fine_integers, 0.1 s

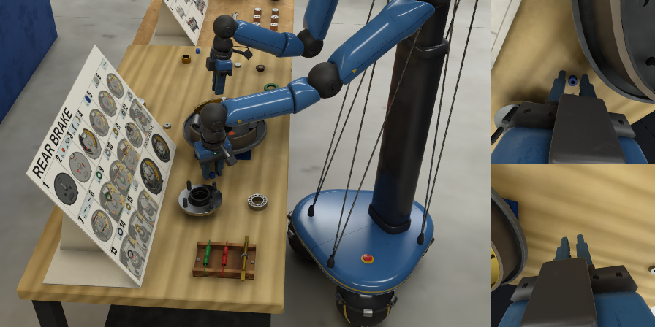R 500 -252 920, 14 -1 -99, -9 -100 0, 17. L 673 93 877, 0 -17 -98, -100 1 0, 30. Base. Camera 1182 1395 2038, -33 -70 -63, -90 44 -1
50024,-25174,91999,31262,-1413,2246,1678,67310,9279,87747,21238,-21353,1836,3014,0,0,0

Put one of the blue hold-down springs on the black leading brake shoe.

50014,-25173,92001,31263,-1413,2245,1678,67277,9304,87713,21254,-21356,1848,3013,1,-10,-3
